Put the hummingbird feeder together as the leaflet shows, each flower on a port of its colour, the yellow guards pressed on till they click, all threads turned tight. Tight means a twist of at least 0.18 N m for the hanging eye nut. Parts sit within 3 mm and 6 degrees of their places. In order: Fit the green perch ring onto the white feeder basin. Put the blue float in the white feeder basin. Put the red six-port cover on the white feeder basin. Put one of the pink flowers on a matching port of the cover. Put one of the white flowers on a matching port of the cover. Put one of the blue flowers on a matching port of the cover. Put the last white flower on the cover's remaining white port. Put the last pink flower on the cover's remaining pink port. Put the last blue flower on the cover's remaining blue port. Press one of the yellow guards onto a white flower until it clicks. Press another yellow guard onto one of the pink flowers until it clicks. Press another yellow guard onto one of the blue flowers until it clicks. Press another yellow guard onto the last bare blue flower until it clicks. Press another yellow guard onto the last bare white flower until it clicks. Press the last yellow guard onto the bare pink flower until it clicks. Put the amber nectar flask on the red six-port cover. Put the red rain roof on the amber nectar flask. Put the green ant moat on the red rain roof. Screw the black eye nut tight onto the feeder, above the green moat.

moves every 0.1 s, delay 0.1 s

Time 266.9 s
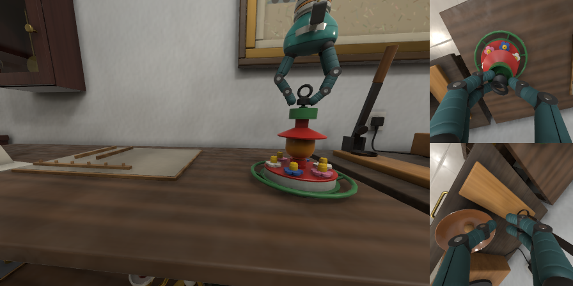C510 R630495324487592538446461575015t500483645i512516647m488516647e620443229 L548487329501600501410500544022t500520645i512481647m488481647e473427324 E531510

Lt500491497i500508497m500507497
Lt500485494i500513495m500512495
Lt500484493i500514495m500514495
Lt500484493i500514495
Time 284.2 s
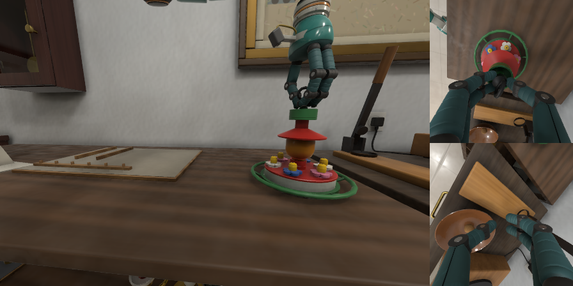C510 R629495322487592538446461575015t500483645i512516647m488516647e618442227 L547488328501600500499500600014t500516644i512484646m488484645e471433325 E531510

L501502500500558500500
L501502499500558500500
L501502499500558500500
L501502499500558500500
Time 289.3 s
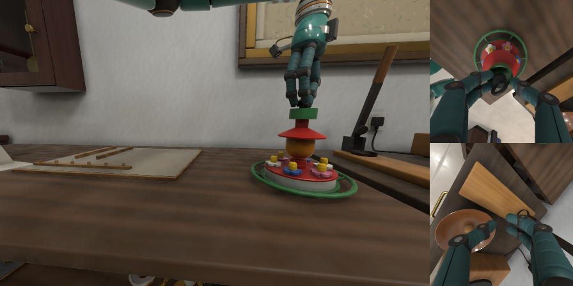C509 R630495324487592538446461575015t500483645i512516647m488516647e620442229 L549488329501600499570500572029t500523646i512478646m488478646e474437328 E531510

L499500500500444500500
L498501500500443500500
L498500500500445501500
L499500499500455501500
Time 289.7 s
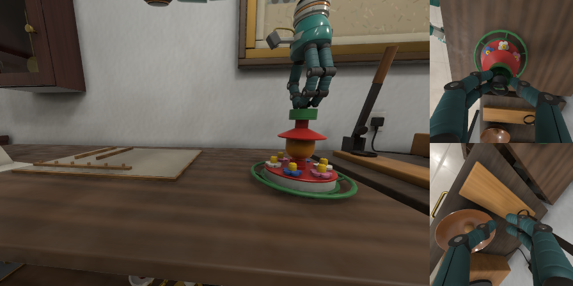C510 R629495322487592538446461575015t500483645i512516647m488516647e618442227 L547488328501600500493500600029t500523646i512478646m488478646e471432325 E531510

L500499499501467500500
L500500500500483500500
L500500500500494500500
hold
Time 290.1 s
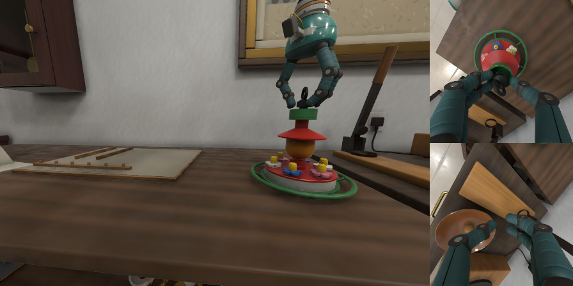C510 R629495322487592538446461575015t500483645i512516647m488516647e618442227 L547488328501600501446500584029t500523646i512478646m488478646e471430324 E531510

hold
Lt500495500i500504500m500504500
L501500499i500505500
Lt500495500m500504500
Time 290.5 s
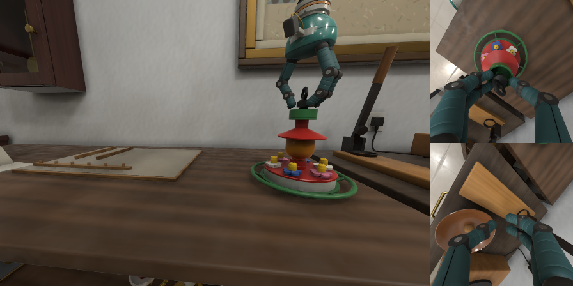C510 R629495322487592538446461575015t500483645i512516647m488516647e618442227 L547488328501600501445500584025t500521646i512479646m488479646e471430324 E531510

L501500500500502500500t500495500i500505500m500504500
L500501500500512500500t500499500i500504500m500504500
L500502500500524500500t500494498i500504499m500503499
L501503501499539500500t500484493i500511495m500510496e500505502
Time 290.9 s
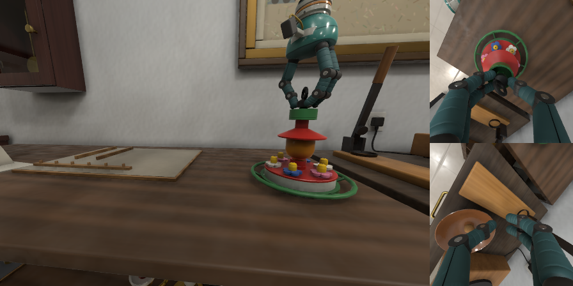C510 R629495322487592538446461575015t500483645i512516647m488516647e618442227 L547488327501600501456500590019t500519646i512483647m488483647e471431324 E531510

L501504501499550500500t500475488i500517492m500515493
L501504500500555500500t500478489i500516493m500514494
L501504500500556500500i500517493m500514495
L501504500500556500500t500478490i500519493m500515495
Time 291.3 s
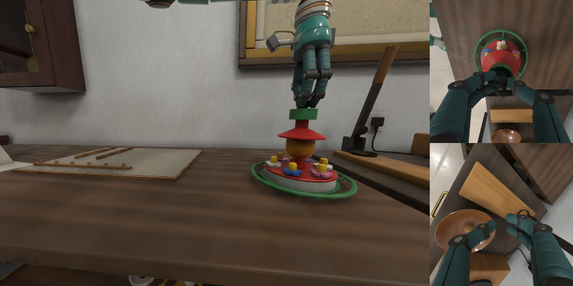C509 R630496324487592538446461575015t500483645i512516647m488516647e620443229 L549489329501600500527500596015t500516645i512483646m488485645e473434327 E531510

L501504499500556500500t500477489i500520492m500516494
L501503499499556500500
L501503499499556500500e502507502
L501503499500556499500
